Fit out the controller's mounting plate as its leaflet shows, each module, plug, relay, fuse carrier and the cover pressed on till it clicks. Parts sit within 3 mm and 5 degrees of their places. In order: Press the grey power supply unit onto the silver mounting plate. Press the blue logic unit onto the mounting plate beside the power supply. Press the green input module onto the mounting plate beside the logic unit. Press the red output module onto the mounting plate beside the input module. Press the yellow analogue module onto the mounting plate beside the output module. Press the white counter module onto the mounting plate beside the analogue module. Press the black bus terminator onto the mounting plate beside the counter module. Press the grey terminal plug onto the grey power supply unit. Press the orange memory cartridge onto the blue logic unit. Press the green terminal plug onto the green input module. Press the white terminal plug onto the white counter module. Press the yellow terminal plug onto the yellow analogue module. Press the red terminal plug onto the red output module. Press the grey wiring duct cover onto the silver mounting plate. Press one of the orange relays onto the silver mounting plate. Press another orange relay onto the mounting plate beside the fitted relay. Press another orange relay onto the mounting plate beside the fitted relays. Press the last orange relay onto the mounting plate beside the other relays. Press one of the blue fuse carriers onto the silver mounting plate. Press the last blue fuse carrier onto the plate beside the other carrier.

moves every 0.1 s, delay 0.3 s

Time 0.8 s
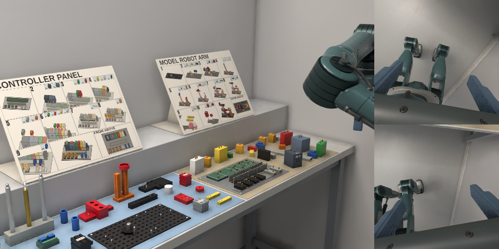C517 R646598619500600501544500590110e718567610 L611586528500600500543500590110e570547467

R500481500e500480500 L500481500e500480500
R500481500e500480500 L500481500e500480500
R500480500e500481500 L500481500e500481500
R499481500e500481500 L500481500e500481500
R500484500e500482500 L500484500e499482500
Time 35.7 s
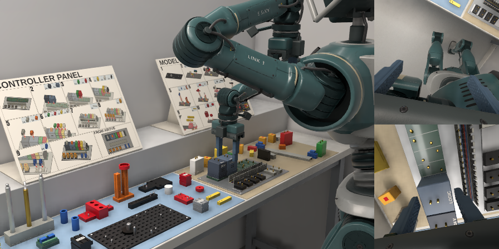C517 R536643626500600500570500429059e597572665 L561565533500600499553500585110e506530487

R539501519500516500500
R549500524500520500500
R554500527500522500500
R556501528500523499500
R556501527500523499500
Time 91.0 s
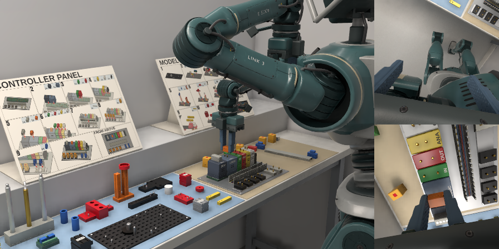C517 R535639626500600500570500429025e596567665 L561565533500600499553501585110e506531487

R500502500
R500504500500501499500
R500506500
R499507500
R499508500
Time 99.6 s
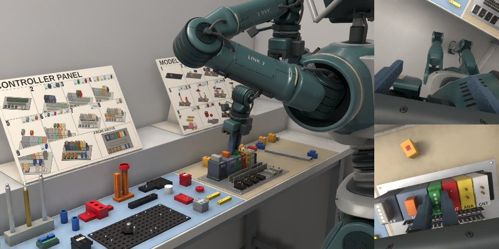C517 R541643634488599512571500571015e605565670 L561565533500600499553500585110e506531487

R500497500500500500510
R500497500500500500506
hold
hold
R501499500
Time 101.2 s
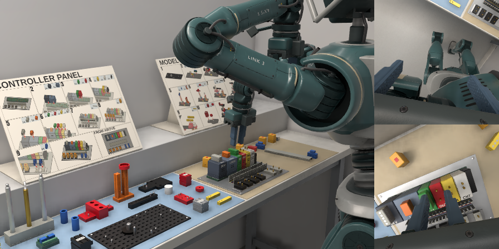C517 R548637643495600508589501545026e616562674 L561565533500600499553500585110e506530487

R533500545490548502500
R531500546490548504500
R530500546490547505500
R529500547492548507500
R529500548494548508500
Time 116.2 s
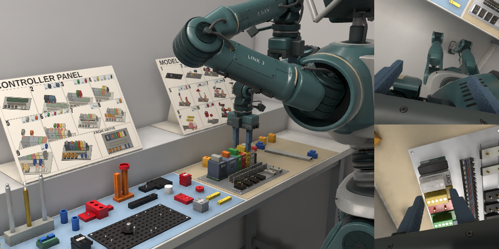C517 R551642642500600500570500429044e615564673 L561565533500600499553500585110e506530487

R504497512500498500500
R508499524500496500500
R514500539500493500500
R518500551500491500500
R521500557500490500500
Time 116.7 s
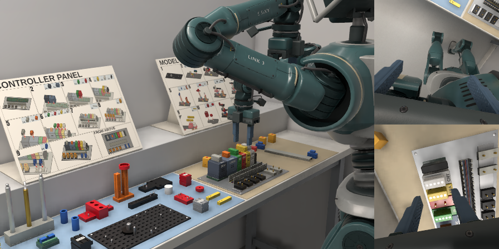C517 R551637644500600500571500430052e617562674 L561565533500600499553500585110e506530487

R521502557500490500500
R520508556500490500500e523501501
R518516551500491500500e515503500
R513524537500493500500e504506500
R508528523501495500500
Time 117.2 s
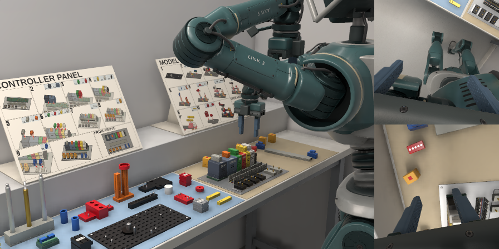C517 R562638675500600500583500444052e635562677 L561565533500600499553500585110e506530487

R504522510
R501513503
R500506500
hold
hold
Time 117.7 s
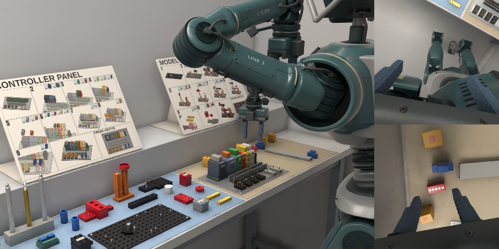C517 R568649689500600500588500452052e636566677 L561565533500600499553500585110e506530487

hold
R500504500
R500508500500501500500
R500514500
R500517500
R500516500
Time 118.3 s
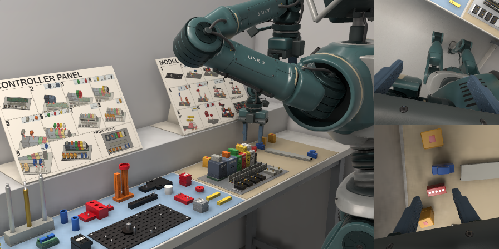C517 R568651689500600500588500452052e635567677 L561565533500600499553500585110e506530487

R500512499
R500507500
R499504500500500500460
R499501500500500500460
R500500500500500500460
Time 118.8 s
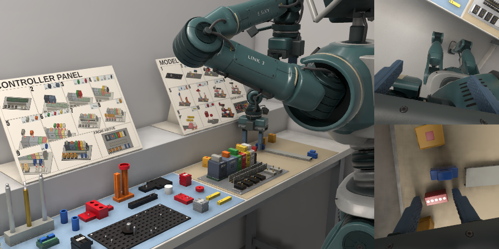C517 R568659689500600500587500451052e633570676 L561565533500600499553500585110e506530487

R500499500500500500460
R500500500
hold
R500499500
R500492500
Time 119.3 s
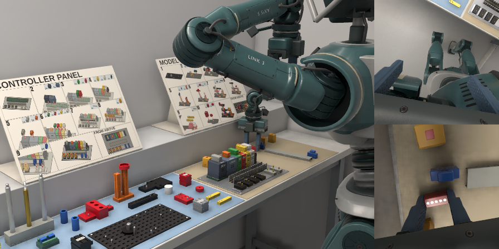C517 R568659689500600500587500451035e633570676 L561565533500600499553500585110e506530487

R500483500
R500470499
R499459498500501500500
R495456489500502500500
R491462478500504499500e500484501
R485477463500506499500
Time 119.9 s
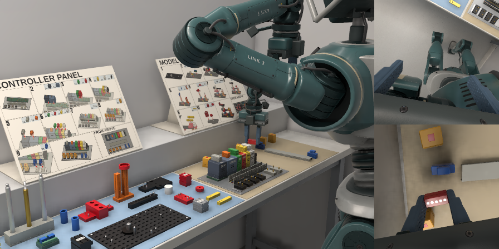C517 R567647689499600500587501451035e637565677 L561565533500600499553500585110e506530487

R480491451500507499500
R477499445500508500500
R476500443499509500500
R476500443499509500500e464499495
R477500445500509500500e462498493
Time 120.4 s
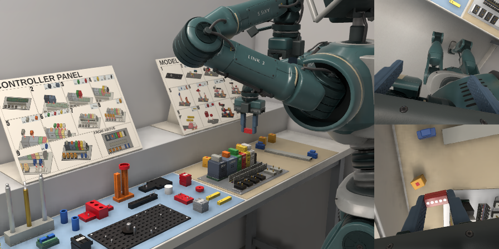C517 R558636667500600501581500441035e630561676 L561565533500600499553501585110e506530487

R480500453500507501500e467499491
R485500463499506501500
R491502478
R496505491
R499507498500501500500
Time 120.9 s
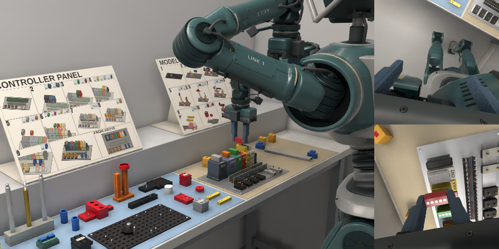C517 R548636642500600500572500431035e614561673 L561565533500600499553500585110e506530487

R500509499
R500506500
hold
hold
R500500500
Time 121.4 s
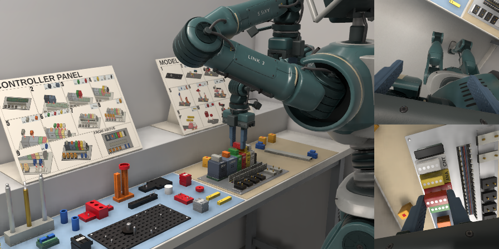C517 R546639638500600500570500429035e609563672 L561565533500600499553500585110e506530487

hold
R500502500500499500500
R500505499
R500507499
R500507500
R500507500
R500508500
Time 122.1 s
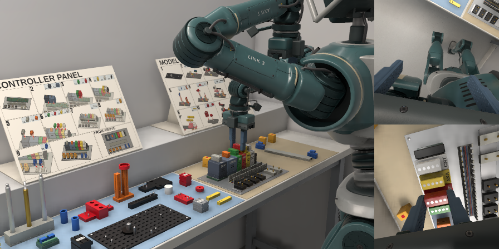C517 R546641637500600500571500429035e609564672 L561565533500600499553500585110e506530487

R500509500
R500511500
hold
hold
R500504500
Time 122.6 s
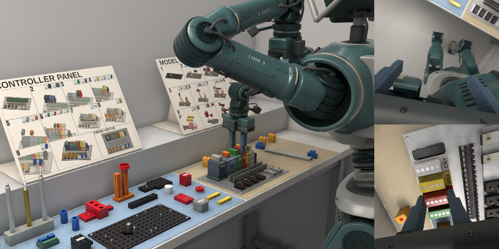C517 R546643638500600500571500429035e608565671 L562565533500600500553500585110e506530487

R500498500
R500496500
hold
hold
hold
R500496500500500500510
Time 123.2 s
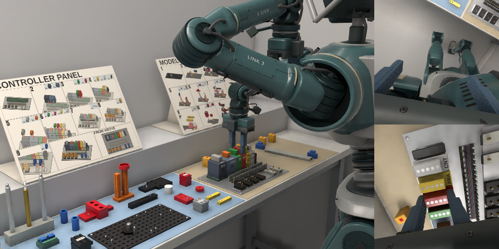C517 R546643638500600500571500429035e609565671 L561565533500600499553500585110e506531487

R500496500500500500509
hold
hold
R500500500
R500492500
R500484500
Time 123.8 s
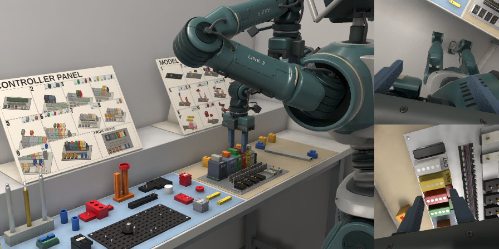C517 R546642638499600500571500429044e609565671 L561565533500600499553500585110e506530487

R502483500
R504486502500502500500
R513492509500510500500
R526497517500519500500
R540500526500530500500
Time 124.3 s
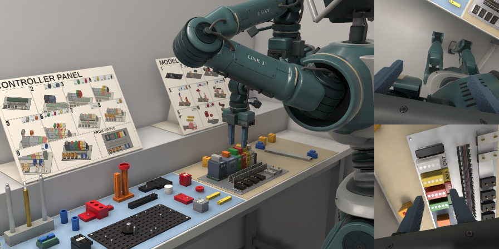C517 R546636638499600500571500429044e610562672 L561565533500600499553500585110e506530487

R549501532500537500500
R553504535499540499500e562500505
R555509536499541499500e564500499
R554519536500541500500
R554530535500540499500
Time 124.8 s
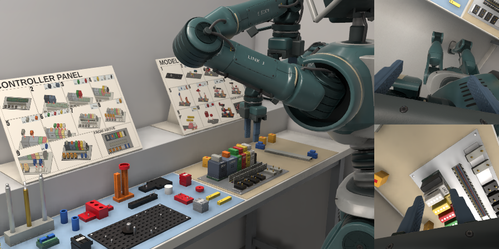C517 R562635649499600500535500406044e630562676 L561565533500600499553500585110e506530487

R550536532500538499500
R544535529501534500500
R531526520501523500500
R516514511500511500500
R506506504500505499500
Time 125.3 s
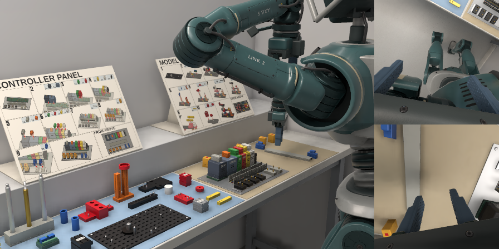C517 R592647668500600499461499408044e661564673 L561565533500600499553500585110e506530487

hold
R500500500
hold
hold
R500504500
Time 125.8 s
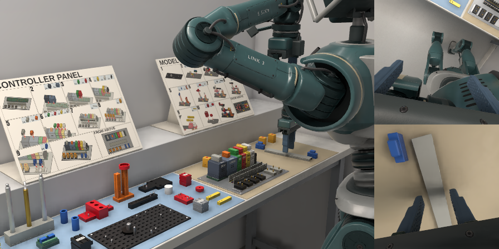C517 R601654674500600500440500420044e667565671 L561565533500600499553500585110e506530487

R500508500
R500511500
R500512500
R500508500
R500504501500500501460
R500501501500500501460
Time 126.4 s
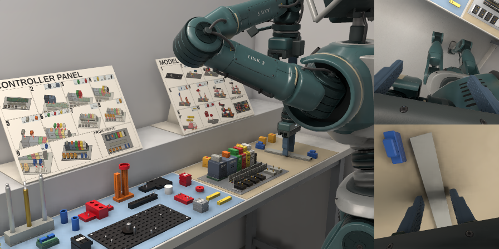C517 R601659674500600500440500420044e665566671 L561565533500600499553500585110e506530487

R500500500500500500460
R500500500500500500464
hold
R500500500
R500499500
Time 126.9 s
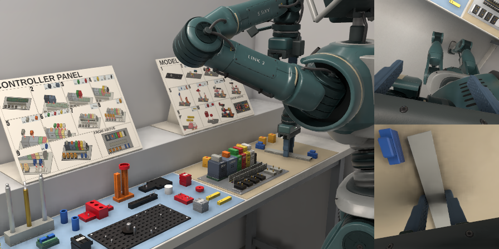C517 R601660674500600500440500420029e665566671 L561565533500600499553500585110e506530487

R500493499
R498485498500498500500
R493472492501493499500
R486460483501487499500
R476457472501479499500
R468461463502472499500e472494511
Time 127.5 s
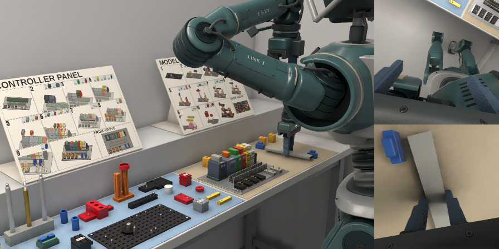C517 R601657674500600500441500419029e666565671 L561565533500600499553500585110e506530487

R463474458503467499500e456493514
R462488456503466499500
R462497455503466499500
R462500456502466500500
R461501455502466501500e438500499
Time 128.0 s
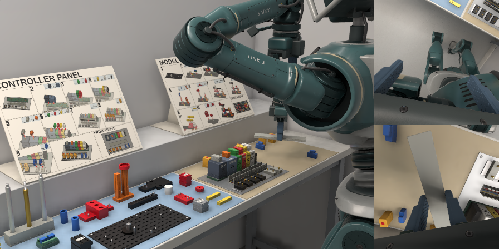C517 R587637657500600504480504402029e656562675 L561565533500600499553501585110e506530487

R461503456502467502500e438499493
R463511458502469502500e440504487
R467521462502471502500
R477527473501479501500
R486528485500488501500
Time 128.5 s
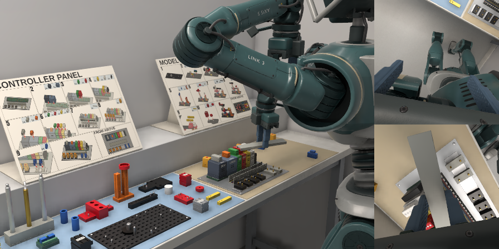C517 R565637633496600508543509410029e622562675 L561565533500600499553501585110e506530487

R494521494
R498512498500499501500
R500505500
hold
hold
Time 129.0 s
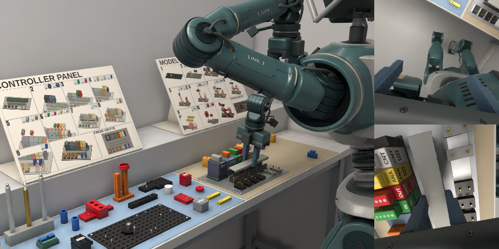C517 R554649620492599508570512429029e604569669 L561565533500600499553501585110e506530487

hold
R500502500
R500504500
R500505500
R500505501
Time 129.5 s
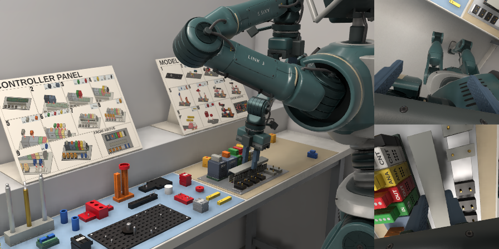C517 R554651620491599509570512429029e604570669 L561565533500600499553500585110e506530487

R500504501499500499500
R500502501498500498500
R499502500495500496500
R499504500493500494500
R500505500495500495500
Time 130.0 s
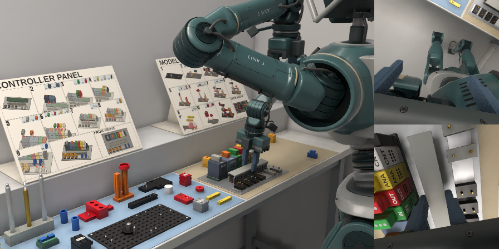C517 R554653620493599507570510429029e604571669 L561565533500600499553500585110e506530487

R501506500498500498500
R500508500
R500511500
hold
hold
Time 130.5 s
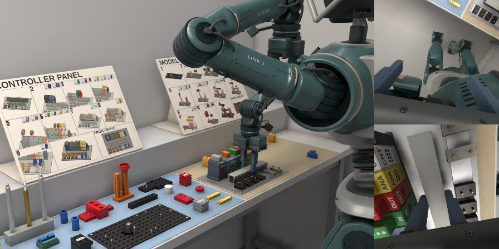C517 R554655620500600499571499429029e604572669 L561565533500600499553500585110e506530487

R501503501
R501497501
R500496500
R500496500
hold
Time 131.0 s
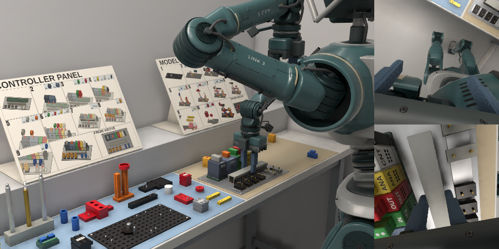C517 R554655620500600499571500429029e604572669 L561565533500600499553500585110e506531487

hold
R500496500500500500510
R500496500500500500509
hold
hold
R500499501
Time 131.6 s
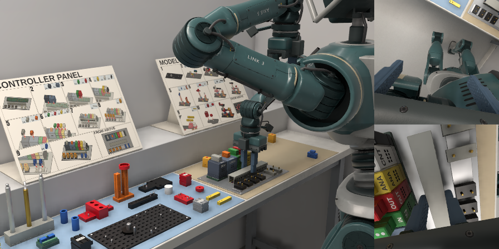C517 R554654620500600499571500429032e604572669 L561565533500600499553500585110e506530487

R500492500
R500483500e501489502
R500470500e502480503
R502462503500500500506e507477505
R506470513e517484508
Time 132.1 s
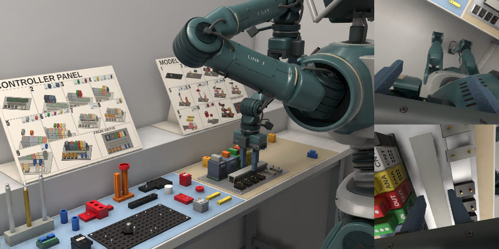C517 R554651620500600499570500429038e605570669 L561565533500600499553500585110e506530487

R510484525
R516494540
R521499552
R523500557
R523500559
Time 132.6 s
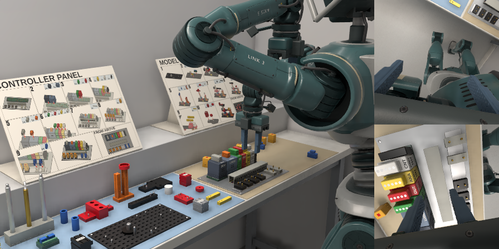C517 R556637626499600499570500429044e612562673 L561565533500600499553500585110e506530487

R524501558
R524500558
R523500559
R523500559e526497497
R523501558
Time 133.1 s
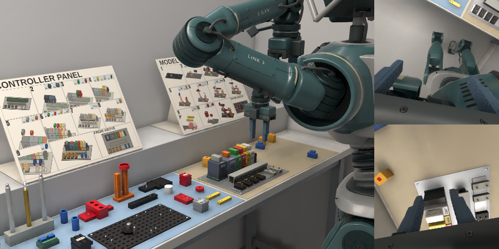C517 R570637660499600499570500429044e642562677 L561565533500600499553500585110e506530487

R523501558
R524504559
R524509558
R522518554
R518525548
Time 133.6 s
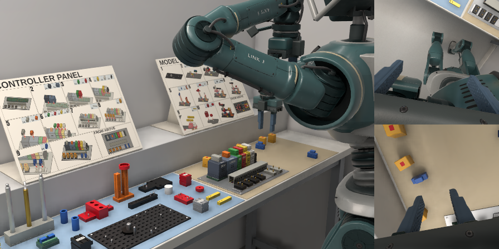C517 R583637692499600499570500429044e653562675 L561565533500600499553500585110e506530487

R512521532
R506513516
R502506506
hold
hold
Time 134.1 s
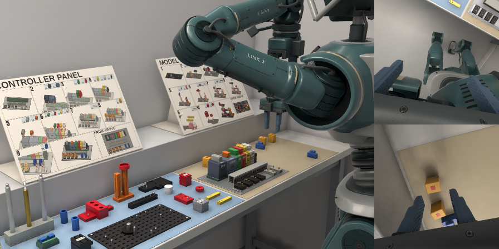C517 R594647716500600499570500429044e650565676 L561565533500600499553500585110e506530487

hold
hold
hold
R500504500500501499500
R500509500
R499514500501501500500
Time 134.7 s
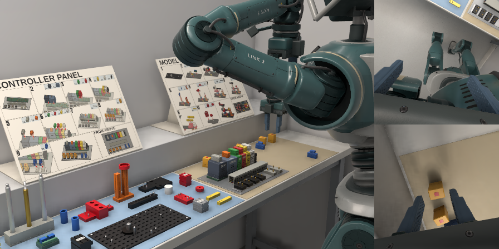C517 R594648717500600500571500429044e650565676 L561565533500600499553500585110e506530487

R500516501e495503501
R501516500e493503502
R499512500500500500500
R499507500
R500503500500500500460
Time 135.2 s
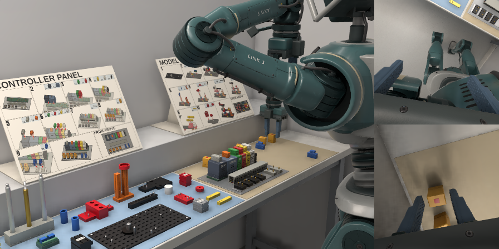C517 R594654717500600501569500428044e648567676 L561565533500600499553500585110e506530487

R501501500500500500460
R500500500500500500460
R500500500
hold
hold
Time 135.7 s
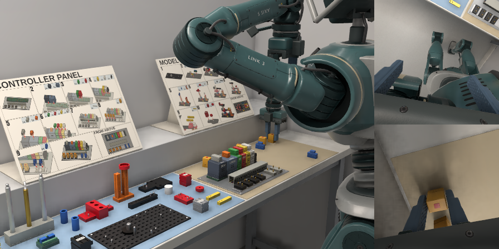C517 R594657717501600501570500428028e646568676 L561565533500600499553500585110e506531487

R500498500
R500491500
R500482500
R500468499
R498456497
R495456486
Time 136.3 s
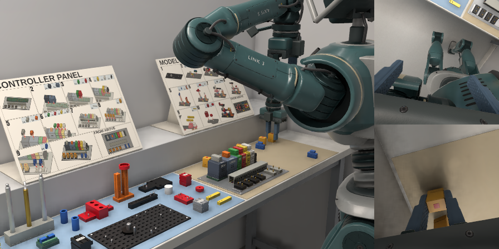C517 R594655717501600501570500428027e647567676 L561565533500600499553500585110e506531487

R490464473
R483479458
R478493447
R477500441e496497501
R477501440e489497502
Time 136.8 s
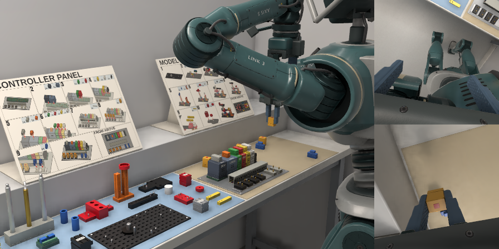C517 R591635711500600501569501428027e654562675 L561565533500600499553501585110e506531487

R476500440e483498502
R477500440e478497503
R476500440
R476500440499499500500
R476500441
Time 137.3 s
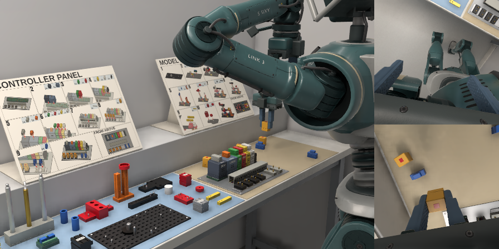C517 R577634677500600501569500428027e648560676 L561565533500600499553501585110e506530487

R476500440
R477500440e452500496
R477500441e449499492
R477501441e446501487
R476503441e444504482
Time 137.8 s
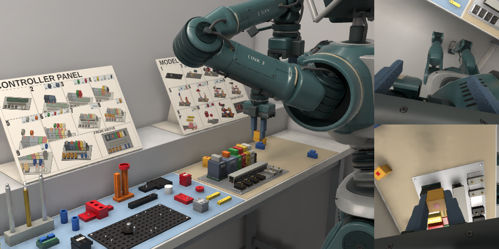C517 R563634643500600500570500429027e625560676 L561565533500600499553501585110e506530487

R476510441e443507475
R477518442e445514469
R478527445
R480531451
R487525467
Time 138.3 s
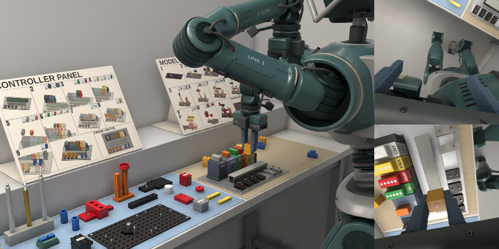C517 R552636614501600500570499429027e600562667 L561565533500600499553501585110e506531487

R493514484
R497506495
hold
hold
hold
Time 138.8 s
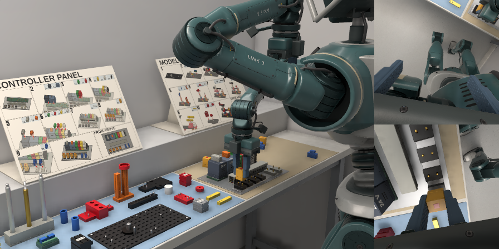C517 R543648592501600500570499429027e581571652 L561565533500600499553501585110e506530487

R500502500
R500505500
R500507500500499500500
R500507500
R500507500
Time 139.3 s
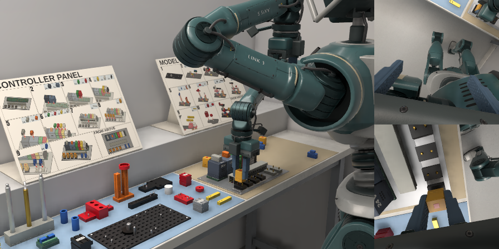C517 R543649591500600499570499429027e581572652 L561565533500600499553500585110e506530487

R500509500
R500512500
R500514500
hold
hold
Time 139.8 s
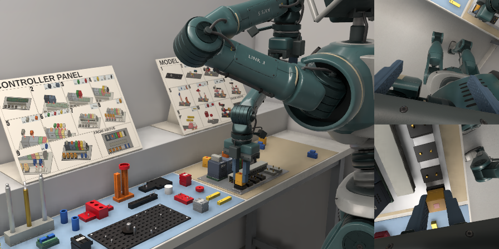C517 R543652591500600500571500429027e581574651 L562565533500600499553500585110e506530487

R500505501
R500501501
R500500500
hold
hold
